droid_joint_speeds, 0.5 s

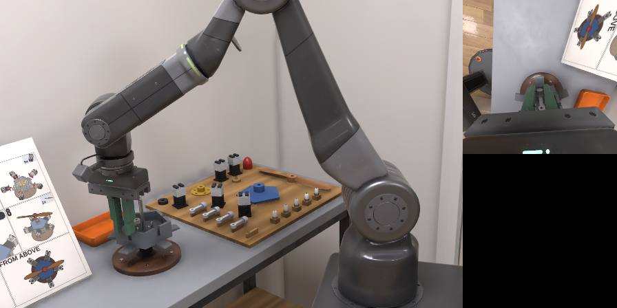R joints -18 33 88 0 59 -66, 534 83 922, 0 0 -100, 99 -11 0, 16. Torso joints 405. Base. Camera -26 988 1424, 32 -89 -33, -94 -32 -6

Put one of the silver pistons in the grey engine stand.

[0.01, 0.03, 0.03, 0.01, -0.09, -0.02, 1.00, 0.000, 0.000, 0.000, 0.000]
